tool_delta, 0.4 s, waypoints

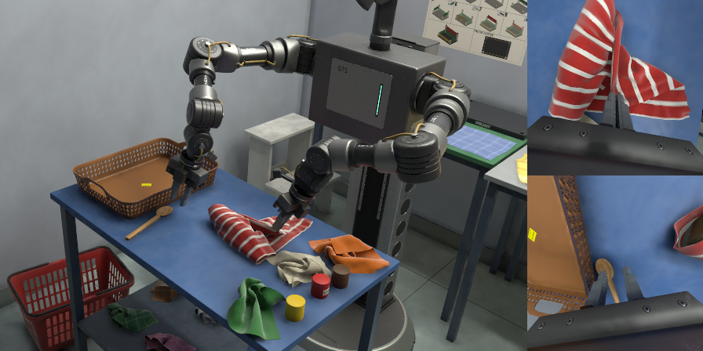R -190 887 1508, -26 96 3, 84 24 -48, 28. L 102 894 1409, -38 91 18, 68 14 72, 2. Base. Camera 947, 3 47 88, 100 -7 0

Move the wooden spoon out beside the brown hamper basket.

R502501497499499497500 L500500500500500500498 B500500500
